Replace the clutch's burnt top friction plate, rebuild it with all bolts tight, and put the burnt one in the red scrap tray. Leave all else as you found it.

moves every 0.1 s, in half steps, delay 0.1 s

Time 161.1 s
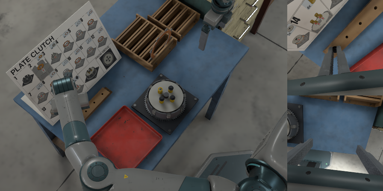C563 R568796459500600500564500577128e647729491 L435837388500600500598500522011e470759311

L502500500
hold
hold
L502500498500500500510
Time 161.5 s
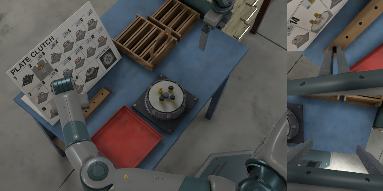C563 R568796459500600500564500577128e647729491 L435837388500600500598500521011e470759311

L502500498500500500508
hold
hold
hold
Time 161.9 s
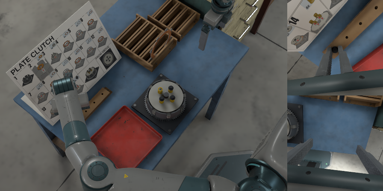C563 R568797459500600500564500577128e647729491 L435838388500600500598500521019e470759311

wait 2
L500486498
L502470498500502500500
L516444502500516500500
L535422506500536500500
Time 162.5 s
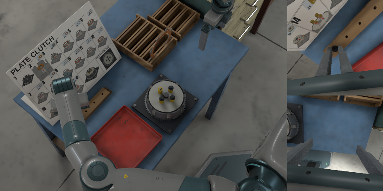C563 R568797459500600500564500577128e647729491 L435835388500600500598500521019e470758311

L565414510500568500500e503452490
L591420513500594500497
L607434515500612500500
L613448516500618498500
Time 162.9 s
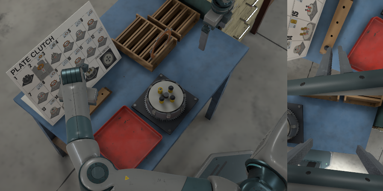C563 R568797459500600500564500577128e647730491 L446822390499600500598501480016e470751308

L613460516498620498500
L613468516498620498500
L615472518498620498500
L615476518500620498500e505486527
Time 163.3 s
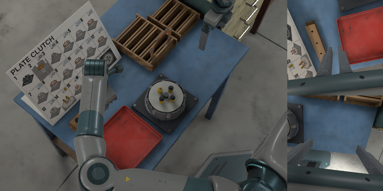C563 R568796459500600500564500577128e647730491 L465815393499600500562501421016e471747308

L615480518500620498500
L613482516500620498500
L613486516498618498500
L613488516498618500500
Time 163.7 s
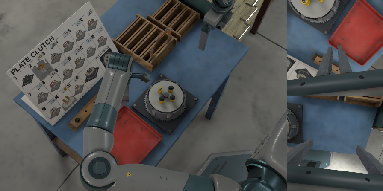C563 R568796459500600500564500577128e647729491 L484811397499600500495500400016e471745312

L613492518498618500500
L613494518500620498500e512502554
L613498516500620498500e513504556
L613500516500620498500e517504562
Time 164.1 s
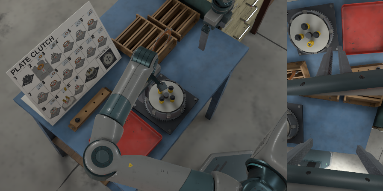C563 R568797459500600500564500577128e647729491 L503810400499600500431500427016e473745320

L613506516500618500500e518510567
L609512515500614500500e522516571
L593522513500598498500e519522561
L571530511500576498500
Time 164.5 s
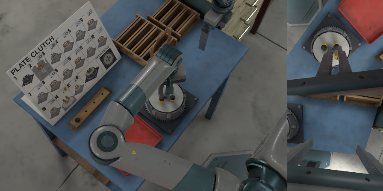C563 R568797459500600500564500577128e647729491 L522812403499600500401499488016e476746331

L542536505500546498500
L520540500
L506528497
hold
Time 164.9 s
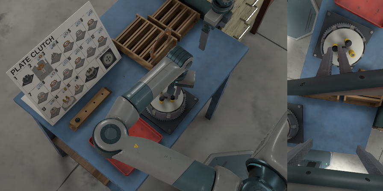C563 R568797460500600500564500577128e647729491 L529818405500600500401500515016e478750337

L500504496
hold
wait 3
L500498498500500500484
hold
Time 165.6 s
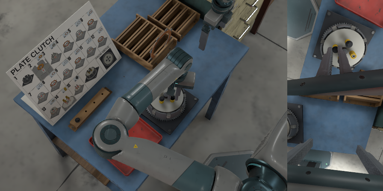C563 R568797460500600500564500577128e647729491 L530819404500600500401500515016e478752337

hold
hold
L502500498500498500500
L500504498500494500500
L500504498500482500500
